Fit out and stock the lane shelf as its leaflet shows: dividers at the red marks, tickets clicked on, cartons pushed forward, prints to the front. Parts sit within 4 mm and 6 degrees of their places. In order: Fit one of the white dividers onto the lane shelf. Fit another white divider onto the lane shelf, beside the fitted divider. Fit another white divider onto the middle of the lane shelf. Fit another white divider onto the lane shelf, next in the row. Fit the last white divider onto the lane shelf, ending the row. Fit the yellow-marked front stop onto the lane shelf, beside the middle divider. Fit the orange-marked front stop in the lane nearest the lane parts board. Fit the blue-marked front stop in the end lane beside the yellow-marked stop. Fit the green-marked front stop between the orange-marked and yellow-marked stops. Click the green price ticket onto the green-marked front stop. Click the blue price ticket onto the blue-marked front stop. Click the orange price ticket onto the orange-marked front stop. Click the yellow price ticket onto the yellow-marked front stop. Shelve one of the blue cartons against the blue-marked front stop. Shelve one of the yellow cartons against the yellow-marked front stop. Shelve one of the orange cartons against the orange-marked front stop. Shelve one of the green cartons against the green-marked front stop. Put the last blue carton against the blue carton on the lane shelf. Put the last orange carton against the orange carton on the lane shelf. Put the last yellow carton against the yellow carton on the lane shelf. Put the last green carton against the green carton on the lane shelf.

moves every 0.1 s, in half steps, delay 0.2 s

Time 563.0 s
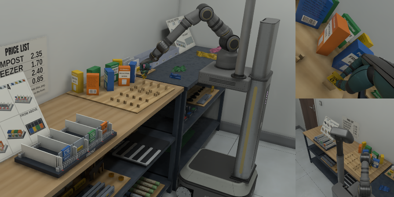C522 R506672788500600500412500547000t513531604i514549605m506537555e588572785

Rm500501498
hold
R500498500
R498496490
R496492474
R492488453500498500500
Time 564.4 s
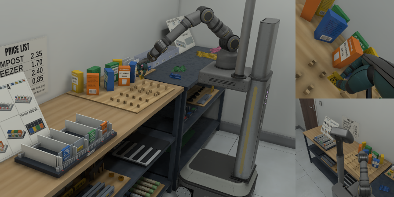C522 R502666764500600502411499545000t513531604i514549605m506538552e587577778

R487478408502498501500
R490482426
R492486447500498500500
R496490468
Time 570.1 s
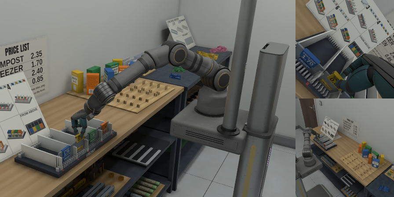C522 R448665559502600504411500545000t514531604i514549605m506538552e532587588

R487512510
R488512508
R493514506
R499516502
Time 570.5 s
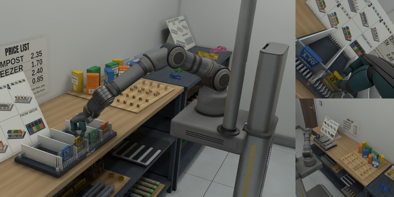C522 R446668560502600504411500545000t514531604i514549605m506538552e531589587

hold
R502508501
hold
hold
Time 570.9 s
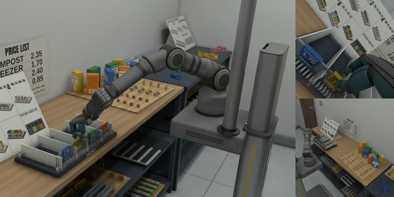C522 R446670560502600504411500545000t514531604i514549605m506538552e531591587

hold
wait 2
R502500501
hold
hold
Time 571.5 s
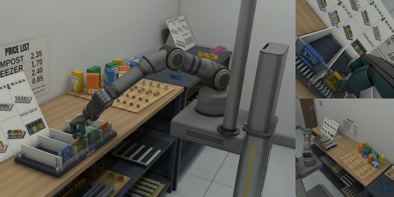C522 R446670560502600504411500545000t514531604i514549605m506538552e531591587

hold
Rt501511496i502489496m500500501
Rt502522490i504478490m500499502
R502506501t504534480i507468479
R502514501t505535478i508466477m500500501
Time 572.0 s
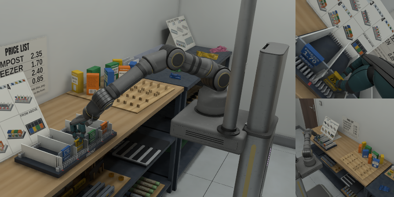C522 R446670560502600504411500545000t514531604i514548605m506538553e531591587

R501518503t505535478m500501499
R501522503
R499524502i508466476
R501526503i508466477
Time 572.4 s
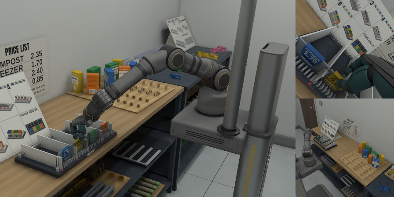C522 R446671560502600504411500545000t513533604i513548605m506538554e531591587

hold
hold
hold
hold
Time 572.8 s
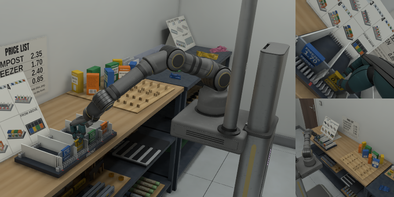C522 R446671560501600504411499545000t513533603i513548605m506538553e530592587

R501514503
R501504503
R501496503
R501492503
R502488501
R502486501
R501486503
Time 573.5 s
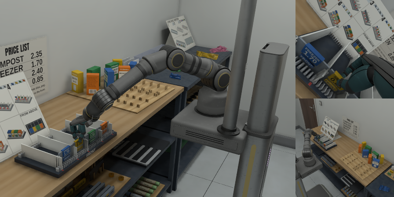C522 R446671560502600504411500545000t513533604i513548605m506538553e531591587

hold
hold
hold
hold
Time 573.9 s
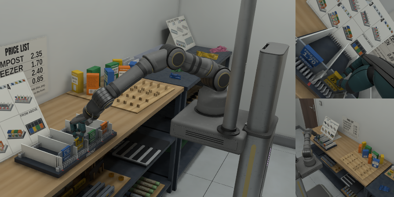C522 R446669560502600504411500545000t513533604i513548605m506538553e531590587

hold
R500504500
R500510500
R499514502
R501514503
hold
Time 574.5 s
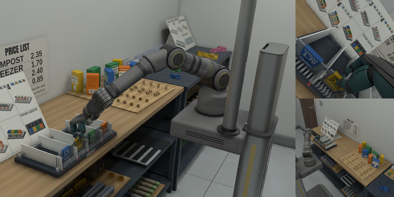C522 R446670560502600504411500545000t513533604i513548605m506538553e531591587

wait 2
Rt502520491i504481491
Rt501500500i500499500
Rt500499500i500501500
Rt500499500i500501500
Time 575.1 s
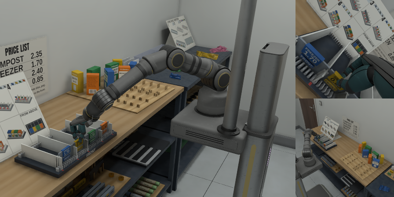C522 R446671560502600504411500545000t513533604i513548605m506538553e531591587

Rt500499500i500502500
Rt500498500i500502500
Rt500493500i500505500m500499503
hold
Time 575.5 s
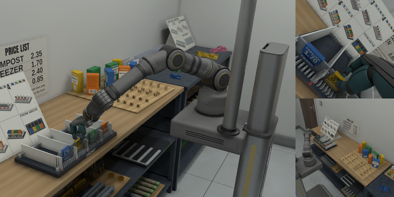C522 R446671560502600504411500545002t513530604i513551605m506538553e531591587

Rt500496500i500502500m500499506
Rm500500504
R499490502m500500503
R499476502m500500502
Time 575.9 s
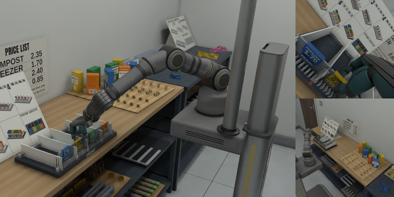C522 R446672560502600504411500545009t513524604i513555605m506537558e531591587

R499462502
R501456503m500500502
R501462503
R501474503m500500502
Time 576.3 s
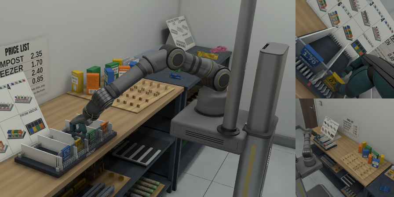C522 R446668560502600504411500545009t513524604i513555605m506537560e531589587

hold
hold
hold
hold
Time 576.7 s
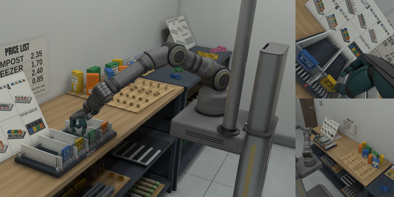C522 R446664560502600504411500545009t513524604i513555605m506537562e532588588

Ri499500500
Rt500496501i499505501m499500503
Rt499486502i500516502m499504519
Rt500474501i502526501m497524537
Rt500471498i504527498m498543537
Rt500478497i505519497m497543523
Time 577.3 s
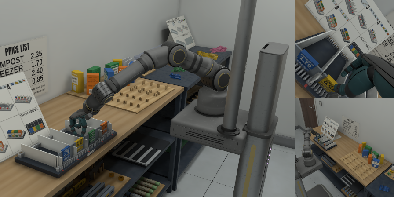C522 R446664560502600504411500545022t512516606i513565607m506537574e532588588

Rm501532507
Rm501517501
Rm501508499
hold
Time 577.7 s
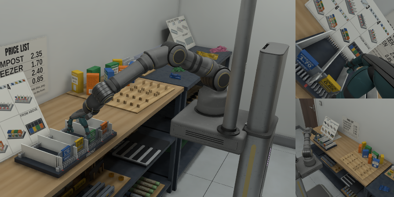C522 R446664560502600504411500545081t512491603i518588605m502584606e532588588

R500498504t500507501i500497501m500498499
R500496520t500513501i500492501m500492500
R502496542498498499500t500516501i500488501m500487500
R501492579496496500500i500488500m500487500
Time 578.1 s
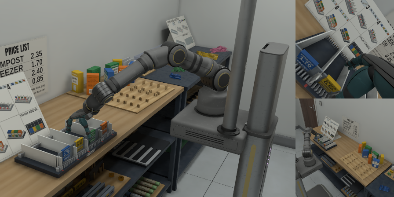C522 R446664560502600504411500545081t512494604i518587605m503588605e532587588

R502490612493494501500i500491500m500490500
R502488642493492501500i500496500
R502488662493490501500t500503500i500501500m501500500
R502486673493490501500t501507500i500498500m500499500
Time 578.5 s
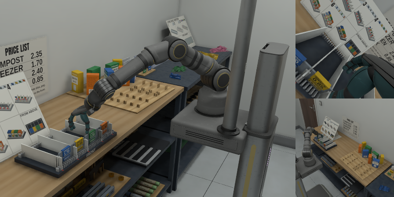C522 R446663572502600502410501543054t512507604i518573606m503573605e534579595

R503486675493490501500t500501500i500501500
R505486676492490503500t500504500i500496500m500497500
R505486676490490502500t500497500i500499500m500499500
R507486677490490502500t500497500
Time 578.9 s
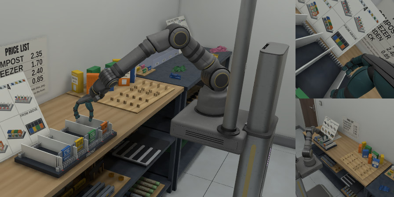C522 R446661598501600498407501538049t513511605i518573606m503572605e536571608

R508484680492490503500
R515484678492490503500
R522484677492490503500
R531484676492488503500
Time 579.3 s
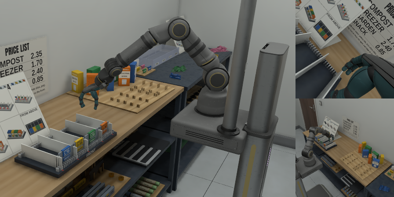C522 R447659625500600494405502532050t513508605i518571606m503571605e539568626

R540484676490488502500
R550482674490488502500e575532650
R557482670489488504500e585540641
R567480668491488505500e593546627
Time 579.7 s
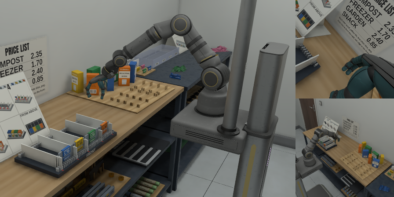C522 R452658651499599489404502526051t513508605i518571606m503571605e547570648

R573480664491490505500e595552613
R578482662492490503500e593558597
R581482661490490502500e584566584
R583484662490488502500e572570570
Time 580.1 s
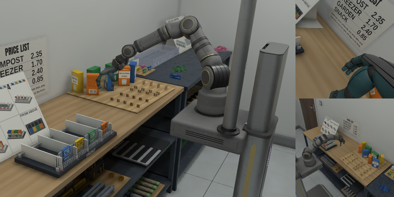C522 R462655676498599485402502520051t513508605i518571606m503571605e561578666

R583486657489488504500
R578486649492488503500
R571488633492490503500
R556492607493492501500
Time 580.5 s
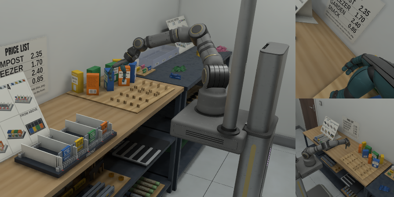C522 R475652701498598480401501514051t513508605i518571606m503571605e571589676

R542494579
R526496546
R514498523
hold
